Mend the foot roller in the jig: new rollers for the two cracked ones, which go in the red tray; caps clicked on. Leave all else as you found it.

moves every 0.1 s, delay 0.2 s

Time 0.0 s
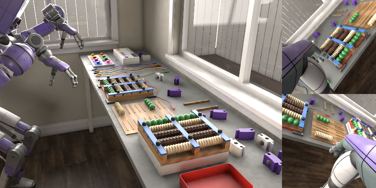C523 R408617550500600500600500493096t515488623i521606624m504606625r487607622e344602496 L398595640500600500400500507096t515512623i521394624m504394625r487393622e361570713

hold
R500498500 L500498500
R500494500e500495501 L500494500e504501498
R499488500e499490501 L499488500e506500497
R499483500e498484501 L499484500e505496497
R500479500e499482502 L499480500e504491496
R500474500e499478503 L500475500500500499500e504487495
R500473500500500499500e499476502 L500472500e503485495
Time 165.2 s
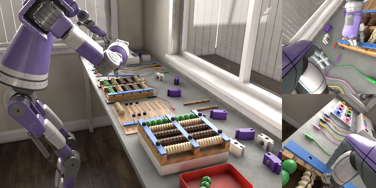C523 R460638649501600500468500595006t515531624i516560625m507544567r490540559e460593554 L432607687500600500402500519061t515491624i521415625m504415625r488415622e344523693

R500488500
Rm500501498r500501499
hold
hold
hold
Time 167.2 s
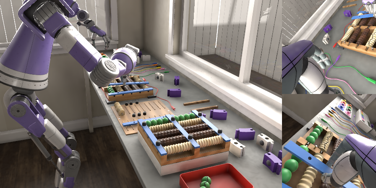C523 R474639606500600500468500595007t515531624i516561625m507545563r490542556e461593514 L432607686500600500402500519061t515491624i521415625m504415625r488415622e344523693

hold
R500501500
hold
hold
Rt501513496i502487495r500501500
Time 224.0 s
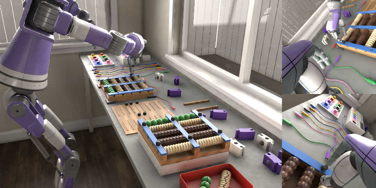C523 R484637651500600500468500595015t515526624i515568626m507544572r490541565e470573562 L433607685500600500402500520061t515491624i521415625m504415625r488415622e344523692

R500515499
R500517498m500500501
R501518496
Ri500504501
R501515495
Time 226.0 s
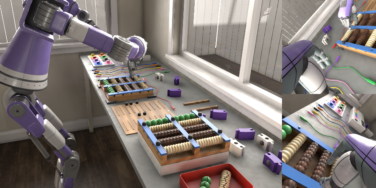C523 R485635627501600500468500595020t515522624i515571625m506543574r490541566e477574535 L433607685500600500402500520061t515491624i521415625m504415625r488415622e344523692

R501500445
R500501447
R501500445
R500501446
R501500446e486488456
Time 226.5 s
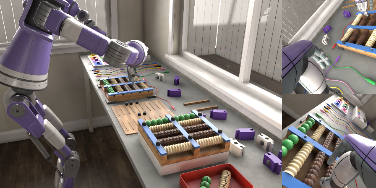C523 R485635599500600500468500595020t515522624i515571625m506543574r490541566e474572508 L433607685500600500402500520061t515491624i521415625m504415625r488415622e344523692

R500503447
R501513454
R500525464
R500527479
R500521492
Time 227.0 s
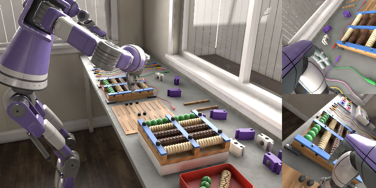C523 R486640575500600500468500595020t515522624i515571625m506543574r490541566e467569490 L432607685500600500402500520061t515491624i521415625m504415625r488415622e344523692

R500512499
hold
hold
hold
R500506502t500506500i500495500
R499512503
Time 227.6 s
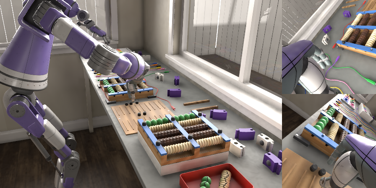C523 R486646573500600500468500595020t515522624i515571625m506543574r490541566e465571490 L432607685500600500402500520061t515491624i521415625m504415625r488415622e344523692

R499514502i500495500
R499511501t500504500i500494500
R500508501t500504500
R500505500t500504500i500494500
R500503500t500504500i501494500
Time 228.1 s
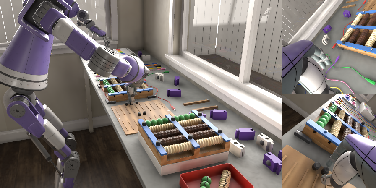C523 R486652574500600500468500595008t515530624i515563626m506543574r490541566e465574492 L432607685500600500402500520061t515491624i521415625m504415625r488415622e344523692

Rt500504500i501494500
Rt499500500i501497500
Rt500507498i501493497m500500499r500500499
Rt501513496i502487495m500500497r500500497
R500499500t502518494i503484493
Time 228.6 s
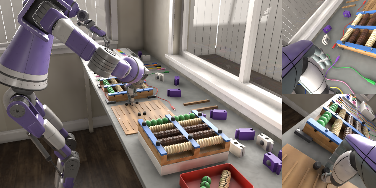C523 R486652573500600500468500595004t515531625i516558626m506543574r490541566e465574492 L432607685500600500402500520061t515491624i521415625m504415625r488415622e344523692

R500490500i502485494m500500497r500500497
R500478500t502518494i502484494m500500497r500500497e503487494
R500464501m500500497e504481491
R497456506m500500497r500500497e505480492
R490464520
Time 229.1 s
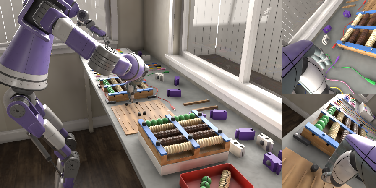C523 R485644574500600500468500595003t515533624i516558625m506544569r490541561e466570490 L433607685500600500402500520061t515491624i521415625m504415625r488415622e344523692

R482476536t503517494m500500497r500501497
R477490545
R475496549m500500497r500501498
R475500550
R475500550m500501498r500501499e512510540
